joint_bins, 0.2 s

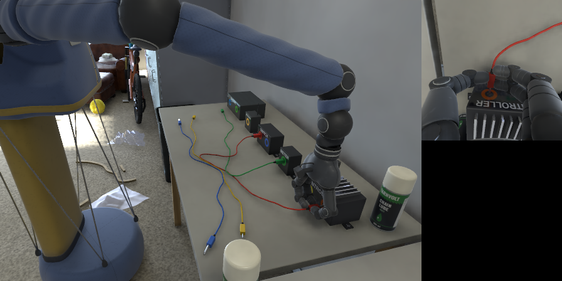R joints 98 42 -126 57 -70 21 3, 909 -601 38, -4 -1 -100, -23 97 0, 5, tips 0 -15 158, 15 11 159, -15 14 159. Torso joints 732. Base. Camera 583 -1172 571, 7 88 -47, 100 -7 1

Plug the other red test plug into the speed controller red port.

127 126 128 125 129 129 127 0 128 128 128 128 128 128 128 128 128 128 128 128 128
